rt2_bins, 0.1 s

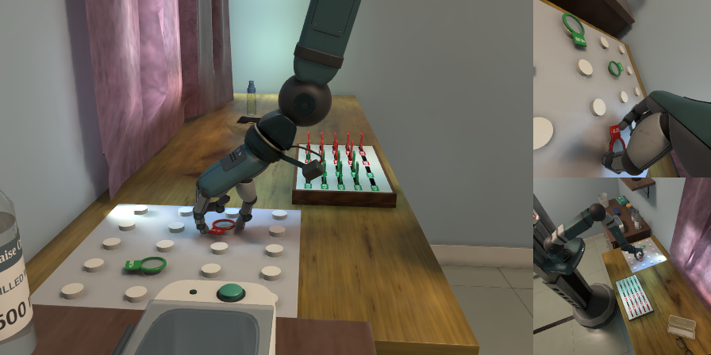R 557 284 24, 25 -19 -95, 61 79 0, 26, tips 15 19 124, 15 75 126, 6 44 74. Base. Camera 85 833 354, 54 -77 -33, -82 -58 0

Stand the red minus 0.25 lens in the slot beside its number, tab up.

0 127 127 127 116 103 152 186 128 128 128 128 128 128 128 128 128 128 128 128
